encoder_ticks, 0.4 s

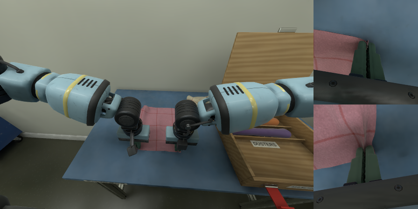R joints 133 21 -115 113 -85 67 88, 422 -65 14, 1 -1 -100, 1 -100 1, 2. L joints 137 28 -120 118 96 -64 85, 417 109 16, -1 -1 -100, 0 100 -1, 2. Torso joints 382. Base. Head 5 42. Camera 206 7 452, 74 6 -67, 9 -100 0
3563,2285,740,3334,1079,2815,3049,2,3609,2363,685,3392,3138,1321,3015,2,382,0,0,2048,2104,2525

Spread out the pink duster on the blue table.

3556,2293,732,3337,1067,2809,3048,22,3606,2372,680,3395,3130,1323,3012,22,382,0,0,2048,2103,2525
